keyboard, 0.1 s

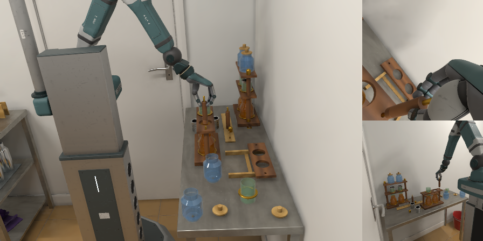R 50 555 1299, 1 98 -18, 100 0 2, 14, tips 15 31 124, 24 61 125, 7 60 125. Base. Camera 847, -4 43 90, 100 9 0

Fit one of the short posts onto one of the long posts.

> x14
